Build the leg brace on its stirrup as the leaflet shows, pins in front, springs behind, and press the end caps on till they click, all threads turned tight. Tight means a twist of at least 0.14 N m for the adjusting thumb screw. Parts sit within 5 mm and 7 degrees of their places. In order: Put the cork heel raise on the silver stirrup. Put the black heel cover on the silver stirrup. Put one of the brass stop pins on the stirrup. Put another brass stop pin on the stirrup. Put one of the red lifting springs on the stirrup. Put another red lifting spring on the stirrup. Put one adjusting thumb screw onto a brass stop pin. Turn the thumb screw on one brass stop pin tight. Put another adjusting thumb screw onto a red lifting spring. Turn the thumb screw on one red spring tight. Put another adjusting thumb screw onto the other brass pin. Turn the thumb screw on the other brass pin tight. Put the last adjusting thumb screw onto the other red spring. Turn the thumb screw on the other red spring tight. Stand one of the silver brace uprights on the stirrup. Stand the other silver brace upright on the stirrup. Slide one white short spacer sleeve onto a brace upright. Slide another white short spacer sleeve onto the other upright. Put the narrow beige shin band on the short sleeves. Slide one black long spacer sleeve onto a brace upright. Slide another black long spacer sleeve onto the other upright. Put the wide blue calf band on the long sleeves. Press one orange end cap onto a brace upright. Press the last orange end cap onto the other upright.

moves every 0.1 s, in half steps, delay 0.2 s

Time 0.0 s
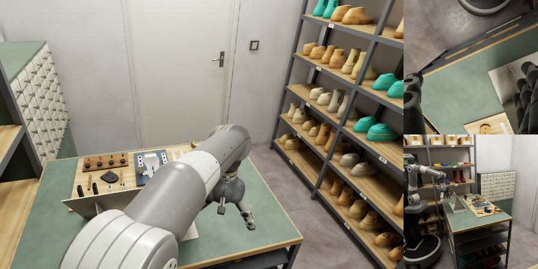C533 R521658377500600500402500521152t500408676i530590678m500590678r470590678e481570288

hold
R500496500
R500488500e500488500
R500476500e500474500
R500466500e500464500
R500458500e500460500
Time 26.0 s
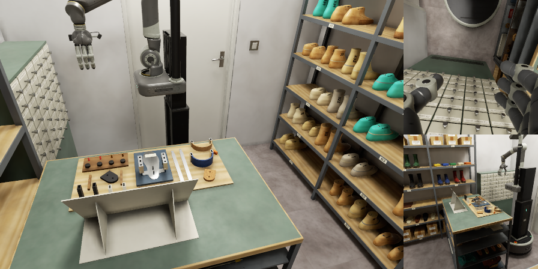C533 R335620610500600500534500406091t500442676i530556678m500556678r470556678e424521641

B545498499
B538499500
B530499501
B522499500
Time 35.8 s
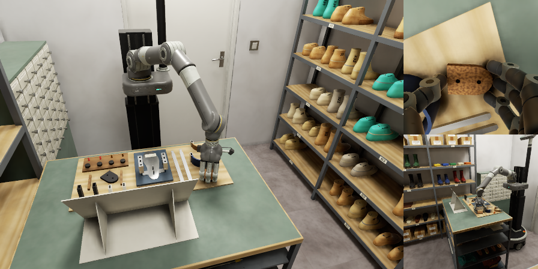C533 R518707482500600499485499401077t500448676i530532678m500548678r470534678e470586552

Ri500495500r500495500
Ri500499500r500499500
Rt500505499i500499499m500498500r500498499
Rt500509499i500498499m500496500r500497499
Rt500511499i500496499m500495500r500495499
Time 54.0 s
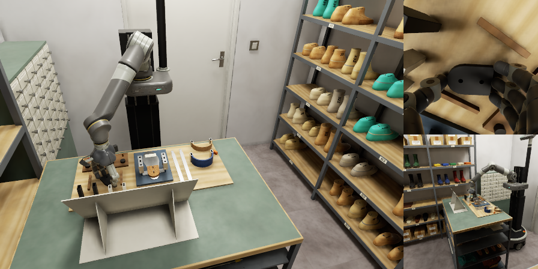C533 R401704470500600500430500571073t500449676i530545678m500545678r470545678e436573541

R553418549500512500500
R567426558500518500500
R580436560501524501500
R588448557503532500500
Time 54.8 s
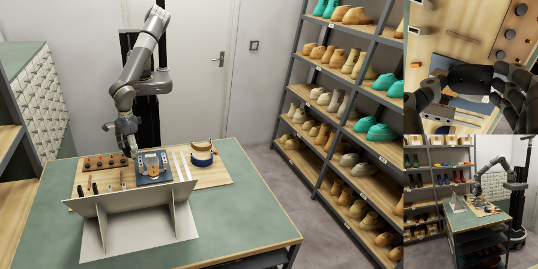C533 R430677490500600499455501589073t500449676i530545678m500545678r470545678e457551569

R566540480501518501500e536540486
R551556467501514501500e531554469
R533568462501508499500e524562459
R518562467499504499500e513552461
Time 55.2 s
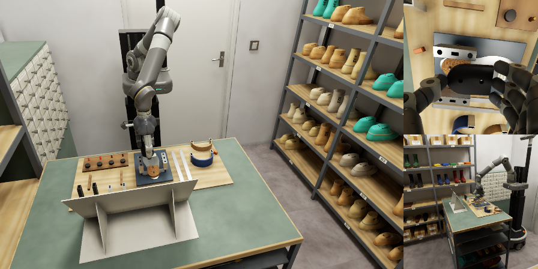C533 R447683489499600500470500596073t500449676i530545678m500545678r470545678e465559567

R506546480e504532475
R502526493e500516489
R499508499499500499500e499506496
hold
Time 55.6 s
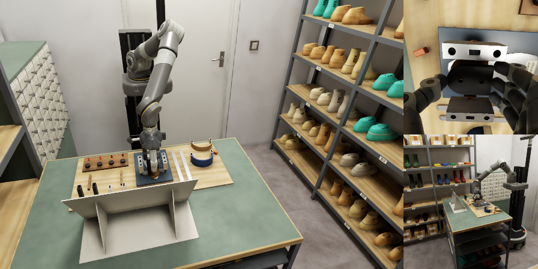C533 R450695483499600500473499596073t500449676i530545678m500545678r470545678e468568561

hold
R499500501
R499502501499500499500
R499504501499500496500
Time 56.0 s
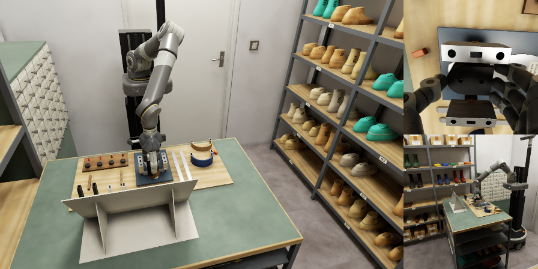C533 R450695483500600500473500596073t500449676i530545678m500545678r470545678e467568561

R499508501499502496500
R499512501
R500518500
R500520500
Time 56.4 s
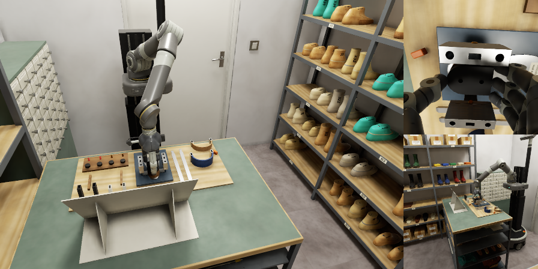C533 R450697483502600499474501597073t500449676i530545678m500545678r470545678e466567560

R499516499
hold
hold
hold
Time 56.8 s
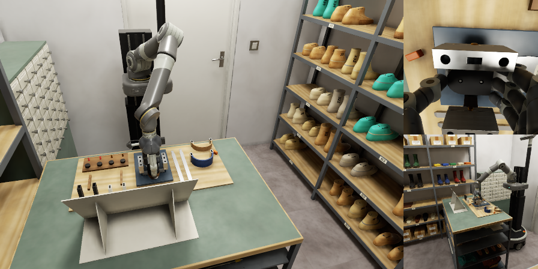C533 R450700483502600499474501597073t500449676i530545678m500545678r470545678e467569559

Rt500508500i500495500m500495500r500496500
Rt500503500i500498500m500498500r500499500
Rt500499500i500501500m500501500r500501500
R500502500t500498500i500502500m500502500r500502500
Rt500497500i500504500m500504500r500504500
Rt500496500i500505500m500505500r500505500
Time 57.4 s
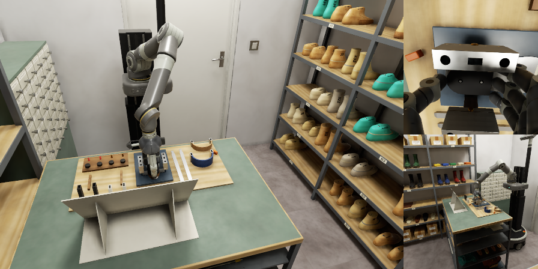C533 R450700483502600499474501597076t500447676i530546678m500546678r470546678e467569559

Rt500495500i500507500m500506500r500507500
Rt500498500i500505500r500505500
Rm500503500
hold
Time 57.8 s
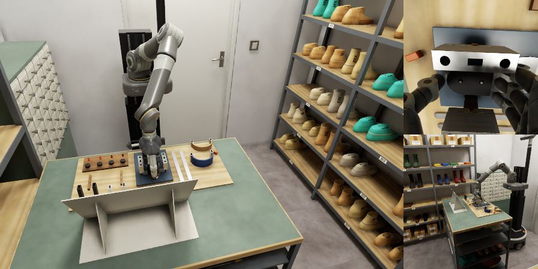C533 R450700483502600499474501597085t500444676i530552678m500552678r470552678e467569559

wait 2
R500482500
R500462500
R499440501
R499426501
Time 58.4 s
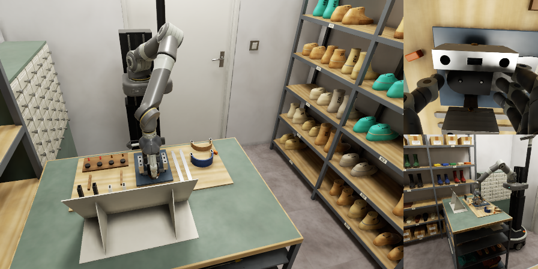C533 R450698483502600499474502597086t500444676i530553678m500553678r470553678e466567561

R500434500
R500456500
R500480500
R499494499
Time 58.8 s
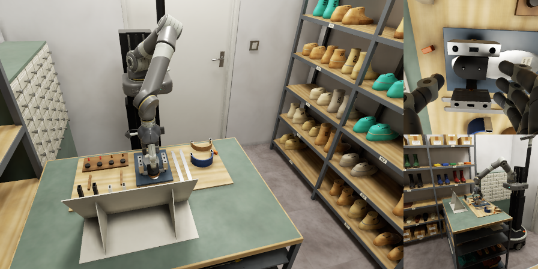C533 R450684483502600498474502597086t500444676i530553678m500553678r470553678e465560566

hold
R500500500
Ri500501500r500501500
Rt500495502i500510501m500506501r500511501
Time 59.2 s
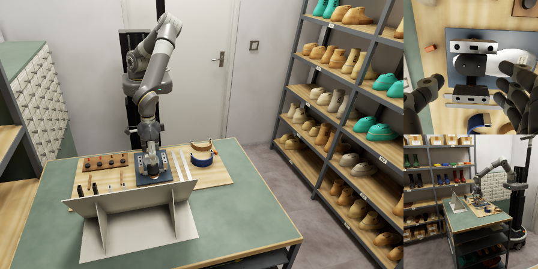C533 R450682483502600499474501597086t500444676i530553678m500553678r470553678e465560566

Rt500486503i500531499m500518502r500531499
Rt500470502i500557488m500524502r500557488
Rt500471500i500553485m500531499r500552485
Rt500477497i500537483r500537483
Ri500516489r500517489
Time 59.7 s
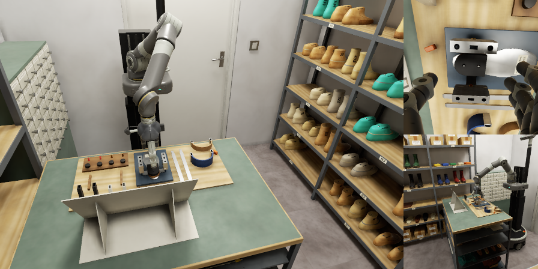C533 R450682483502600499474501597135t500420679i530604671m500577680r470604671e465560566

Rt500494498i500507494m500504499r500511491
Ri500511491
R499500501t500503499i500509492m500496499r500505496
R493496507t500511500m500488500
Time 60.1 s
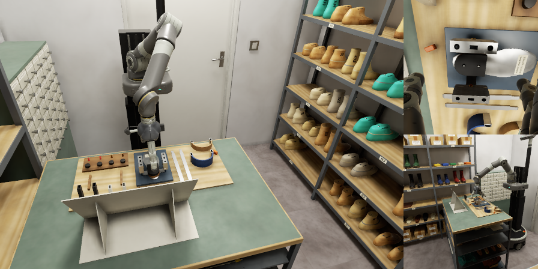C533 R450682483502600499474501597152t500408676i530618663m500590678r470622659e465560566

R488490514500498500500t500511500
R482490519t500510499m500489499
R481492520500498500500t500508499m500489499
R479494522500496500500t500507500m500489500
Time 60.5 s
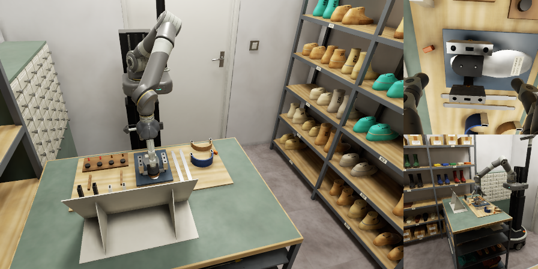C533 R447681486502600499473502596135t500419676i530620661m500578678r470625657e464557567

R479494522500496500500t500506500m500488500
R478496523500496500500t500507500m500487501
R479496522501494501500t500507499m500488500
R478498520501494501500t500508499m500488500
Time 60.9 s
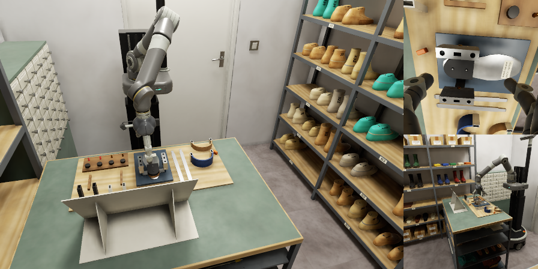C533 R443679491502600498470502596113t500427676i530620661m500563678r470625657e461553570

R478498520500492500500t500508500m500489500
R476500522501492501500t500509500m500488500
R475500520501490501500t500509500m500488500
R477500519503490500500t500510500m500488500
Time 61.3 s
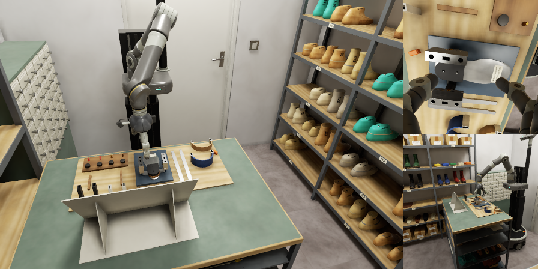C533 R438679496502600499465502594091t500435676i530620661m500550678r470625657e459550572

R478500520503488500500t500510500m500488500
R478502520501488501500t500510500m500488500
R478504520501488501500t500509500m500488500
R477504519501486501500t500512500m500488500
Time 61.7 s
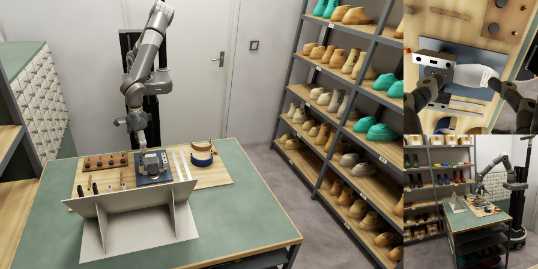C533 R433679500501600500457500590066t500446676i530620661m500536678r470625657e455547572

R475504517501486501500t500512500m500488500
R475506517501486501500t500512500m500494500
R477508519501486501500t500512500m500495500
R477508519503486503500t500512500
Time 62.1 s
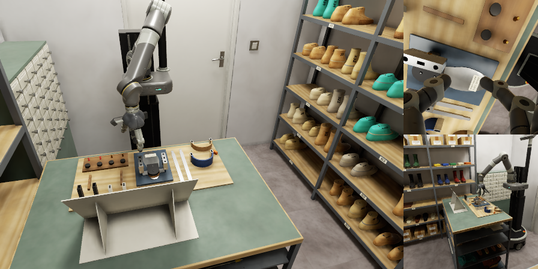C533 R428681504500600501447499585041t500458676i530620661m500523678r470625657e452545573

R475508517503488503500t500513500
R477510516501488501500t500513500
R477510516501490501500t500502499i500504496m500496498r500499501
R475512515501490501500t500503500i500505496m500500499r500499500
